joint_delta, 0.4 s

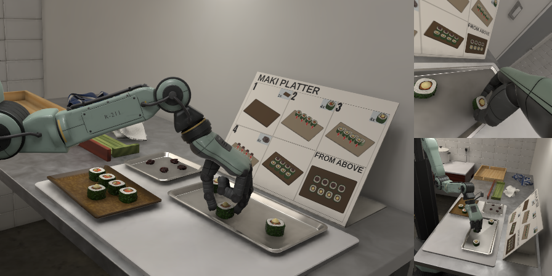R joints 13 21 89 -11 -76 17, 665 -156 40, 0 0 -100, 87 -50 0, 20, tips 19 29 149, 20 82 149, 8 52 85, -13 49 74. Torso joints 683. Base. Camera 302 -1022 473, 32 90 -29, 95 -32 7

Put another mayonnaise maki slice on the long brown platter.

R501503496501502499496t500502499i500498500m500501498r500501499 B500500500
